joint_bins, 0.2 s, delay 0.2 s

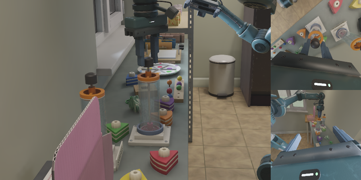R joints 43 32 -9 92 -58 87 -68, 468 -146 305, -7 99 -7, 95 9 30, 110. L joints 131 58 -128 84 -69 91 168, 481 398 235, -1 -1 -100, 51 86 -1, 35. Torso joints 328. Camera 115 1322 483, 38 -87 -32, -92 -39 -4

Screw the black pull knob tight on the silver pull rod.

128 128 128 128 128 128 128 255 123 131 138 129 124 131 53 50 128
